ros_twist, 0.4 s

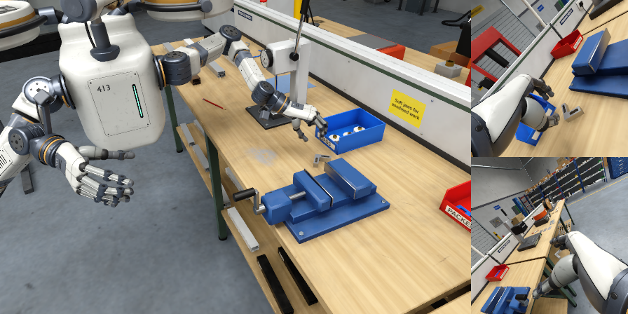R 460 -23 1217, 18 92 -36, 98 -15 11, 96, tips 15 -12 123, 21 106 124, 4 106 125, -13 107 122, -28 104 102. L 256 556 1001, 18 33 -93, -61 -70 -37, 37, tips 15 -22 124, 23 -74 125, 7 -74 125, -10 -40 66, -21 -39 59. Camera 1019 -1 1605, -76 28 -59, 38 92 -6

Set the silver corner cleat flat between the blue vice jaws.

right_twist: {linear: {x: 0.000, y: 0.000, z: 0.000}, angular: {x: 0.00, y: 0.00, z: 0.00}}
right_gripper: {position: 0.096}
right_thumb: {thumb_x: 0.000, thumb_y: 0.000, thumb_z: 0.000}
right_index: {index_x: 0.000, index_y: 0.000, index_z: 0.000}
right_middle: {middle_x: 0.000, middle_y: 0.000, middle_z: 0.000}
right_ring: {ring_x: 0.000, ring_y: 0.000, ring_z: 0.000}
right_little: {little_x: 0.000, little_y: 0.000, little_z: 0.000}
left_twist: {linear: {x: 0.054, y: 0.024, z: -0.106}, angular: {x: -0.28, y: 0.36, z: 0.05}}
left_gripper: {position: 0.033}
left_thumb: {thumb_x: -0.004, thumb_y: 0.022, thumb_z: 0.006}
left_index: {index_x: 0.000, index_y: -0.007, index_z: 0.004}
left_middle: {middle_x: 0.002, middle_y: -0.005, middle_z: 0.004}
left_ring: {ring_x: 0.000, ring_y: 0.000, ring_z: 0.004}
left_little: {little_x: 0.002, little_y: 0.000, little_z: 0.004}
